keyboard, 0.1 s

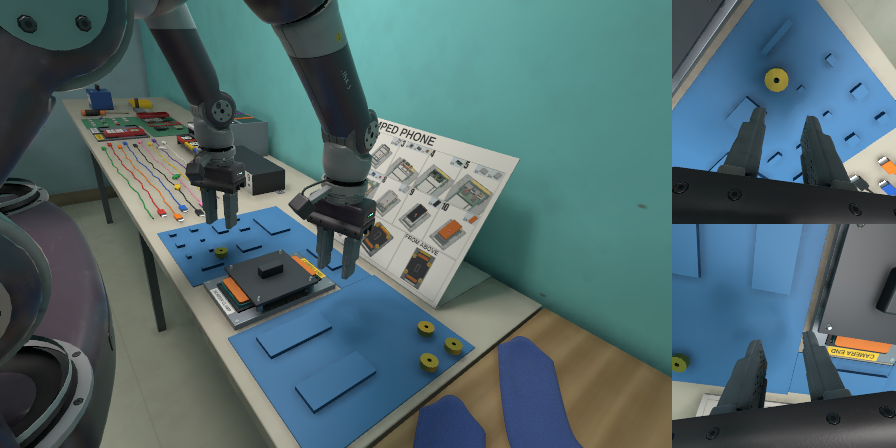R 26 333 504, -1 100 0, -86 -1 52, 36. L -212 349 669, 0 100 0, -95 0 31, 36. Base. Camera 421, 3 46 89, 100 -8 0

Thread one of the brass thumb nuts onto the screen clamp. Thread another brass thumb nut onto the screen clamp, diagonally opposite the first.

R> d21 s8 q4 L> d1 f3 s7 q7
